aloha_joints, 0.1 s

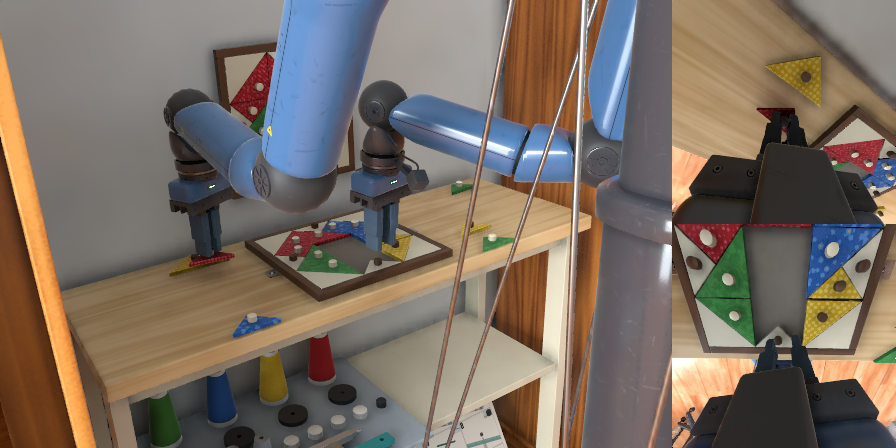R joints -34 2 105 -2 -103 22, 395 -9 55, 7 1 -100, 20 -98 0, 22. L joints 1 19 81 0 -101 23, 555 228 55, 0 0 -100, 41 -91 0, 12. Torso joints 722. Base. Camera -443 573 490, 80 -48 -37, -53 -85 -6
[0.025, 0.340, 1.417, 0.000, -1.757, 0.395, 0.13, -0.595, 0.028, 1.827, -0.029, -1.792, 0.384, 0.24, 0.722, 0.000, 0.000, 0.000]

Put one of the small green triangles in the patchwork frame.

[-0.020, 0.332, 1.458, 0.000, -1.789, 0.156, 0.00, -0.495, 0.028, 1.832, -0.026, -1.791, 0.294, 0.37, 0.722, 0.000, 0.000, 0.000]
